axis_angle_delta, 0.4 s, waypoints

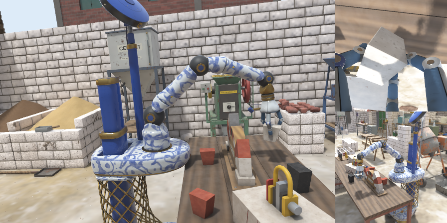R 641 27 174, 11 -5 -99, 41 91 0, 39, tips 0 -48 147, 13 12 142, -12 12 142. Base. Camera 315 -1155 524, -15 97 -19, 99 14 -8

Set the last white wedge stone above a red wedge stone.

position: -3.2 -3.2 9.3; rotation: 0.24 0.39 -0.89 26.7; gripper: 2.4; thumb: 0.0 3.6 -1.1; index: -1.0 -2.2 -1.2; middle: 1.0 -2.2 -1.2
base: 0.0 0.0 0.0
